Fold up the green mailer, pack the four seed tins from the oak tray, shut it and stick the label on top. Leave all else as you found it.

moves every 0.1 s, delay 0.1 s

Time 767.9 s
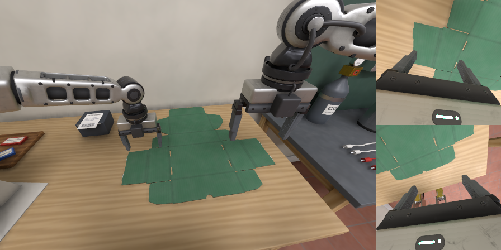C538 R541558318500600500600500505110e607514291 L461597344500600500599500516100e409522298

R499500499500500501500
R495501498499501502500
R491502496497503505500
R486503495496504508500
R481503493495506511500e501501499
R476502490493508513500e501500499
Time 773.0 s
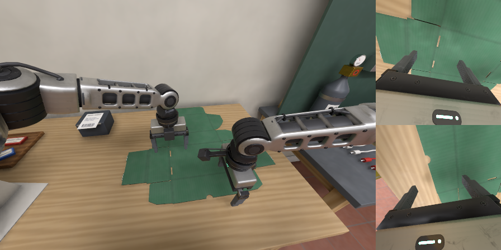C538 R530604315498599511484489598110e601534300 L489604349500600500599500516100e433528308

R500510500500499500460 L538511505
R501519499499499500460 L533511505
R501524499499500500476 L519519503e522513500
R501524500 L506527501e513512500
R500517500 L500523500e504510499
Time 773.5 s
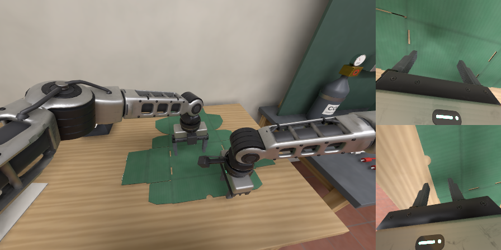C538 R531614315499600510484490598046e600538300 L502614351500600500599500516100e448536309

R500510501 L499514500
R500507501 L500511500
R500507500 L500513500
R500505501 L500514500
hold
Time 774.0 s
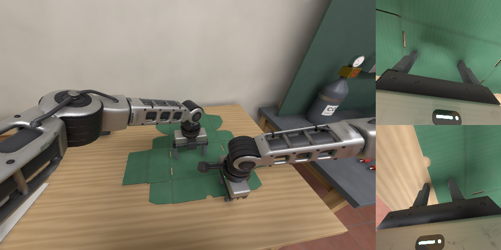C538 R531617316499599510484490598045e600541302 L502617351500600500599500516100e449539310

hold
R499504505 L500515499
R498503509
R498502513501500501500 L500515497
R498502516 L500515496
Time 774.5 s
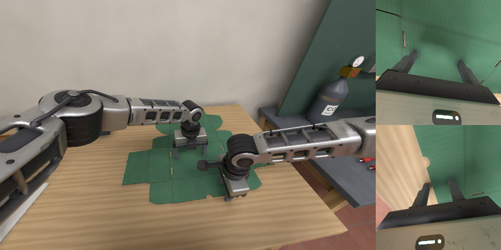C538 R530617317499600508483492598047e599540302 L502617351500600501599500516100e449538309

R499501512 L500515495
R499500509
R499498509
R499496509
R499493509
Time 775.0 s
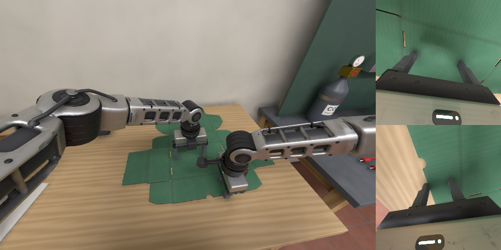C538 R530617318499600508484492598048e599540302 L502617351500600501599500516100e448538309

R498492509
R498490509
R498489510
R498488511
R498487511
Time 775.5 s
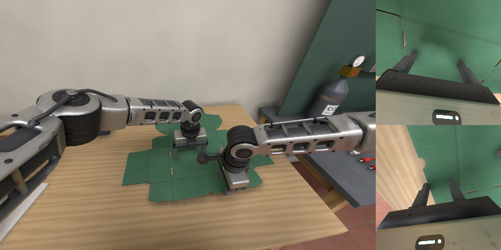C538 R530613319499600508483492598047e599539302 L502617351500600502599500516100e448538309

R498489509
R499490506
R499490507
R499491508
R499491509
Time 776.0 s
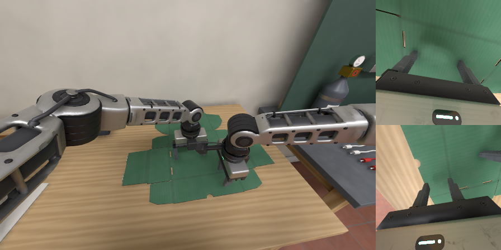C538 R529606323498599510484490598046e599535302 L502617351500600501599500516100e448538309

R499492509
R499495506
hold
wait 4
R500502502
hold
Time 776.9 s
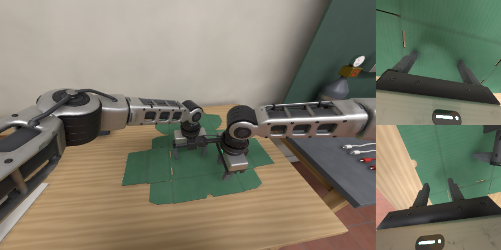C538 R529604326498599510484490598046e598534302 L502617351500600501599500516100e448538309

R501502501
hold
R500501501
R500501498
R504506481500499500500
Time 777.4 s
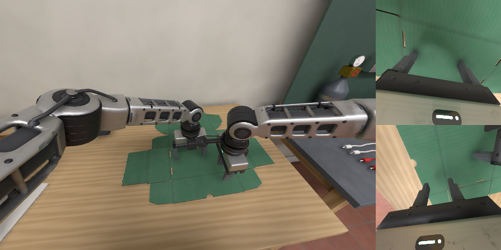C538 R529604326498599510484490598046e598534302 L502617351500600501599500516100e448538309

R507512466e511503492
R505522474e507507495
R502528492
R500521500
hold
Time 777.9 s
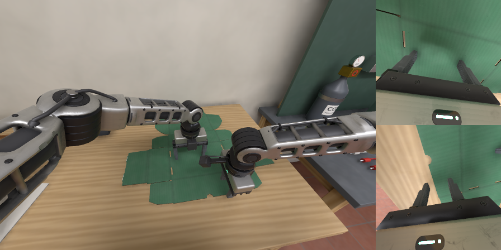C538 R531614315498599510483490598046e601539300 L502617351500600501599500516100e448538309

hold
hold
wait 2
R500500502
hold
hold
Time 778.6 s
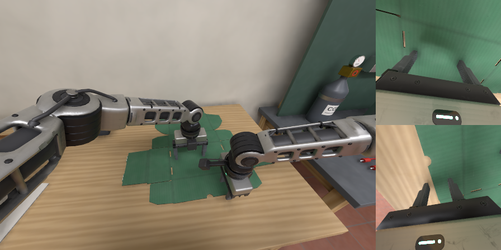C538 R531614316498599510483490598046e601539301 L502617351500600501599500516100e448538309

hold
R500504501 L500515497
R500507501 L500515500498499499500
R500508501500499500500
R500508502
R500506502 L499515500
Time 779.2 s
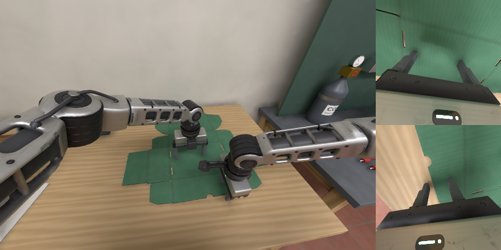C538 R531617316498599511482489598046e600540301 L502617351500600500599500516100e449539309

hold
hold
R500503506
R499503511 L500515499
R498503516 L500515497
R498503517 L501515495
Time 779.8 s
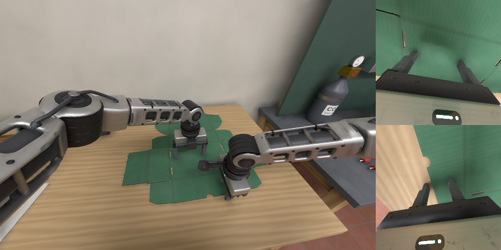C538 R531617317498600509482491598047e600540302 L502617352500600500599500517100e449539310

R499502514 L501515494
R499500512 L501515493
R499499512
R498498511
R498496509
